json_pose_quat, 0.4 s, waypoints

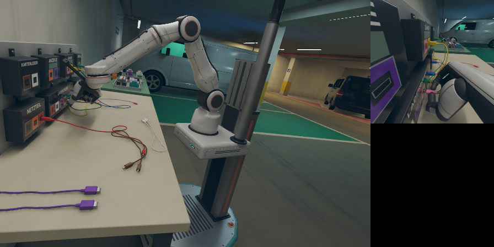R 693 -232 908, 49 -33 -81, -39 -91 13, 0, tips 24 52 154, 27 80 157, 9 64 88, -14 62 79, -31 60 72. Base. Camera 692 813 1210, -50 -81 -31, -86 47 18
{"arm": {"position": [0.693, -0.232, 0.908], "rotation": [0.122, 0.936, -0.172, 0.282], "gripper": 0.000, "thumb": [0.024, 0.052, 0.154], "index": [0.027, 0.080, 0.157], "middle": [0.009, 0.064, 0.088], "ring": [-0.014, 0.062, 0.079], "little": [-0.031, 0.060, 0.072]}, "base": [0.000, 0.000, 0.000]}

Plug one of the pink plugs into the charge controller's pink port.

{"arm": {"rotation": [0.122, 0.936, -0.172, 0.283], "thumb": [0.027, 0.068, 0.147], "index": [0.030, 0.064, 0.148], "middle": [0.009, 0.064, 0.089], "ring": [-0.015, 0.062, 0.078], "little": [-0.032, 0.060, 0.071]}}
